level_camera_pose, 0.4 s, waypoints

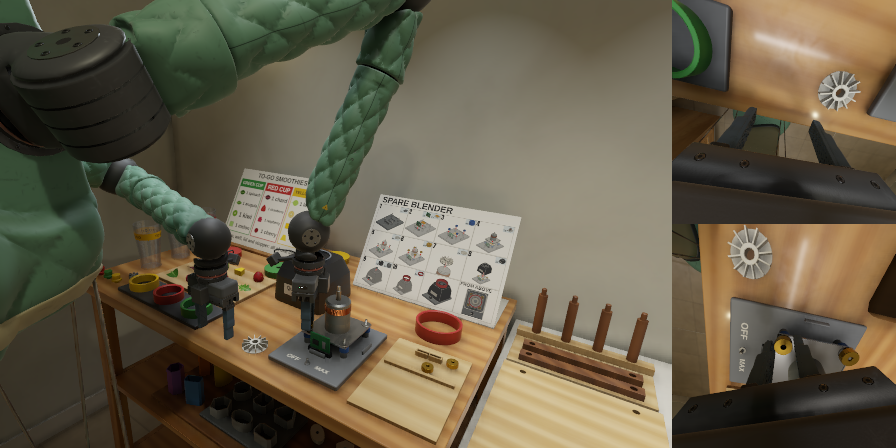R -47 455 773, 0 100 0, 13 0 99, 27. L -253 476 767, 1 100 0, 84 -1 -54, 74. Base. Camera 524, 1 28 96, 100 -3 0
R488614443500600500513500599027 L437619442501600500584499446074 B500500500

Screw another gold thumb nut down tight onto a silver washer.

R488614443500600500538499593018
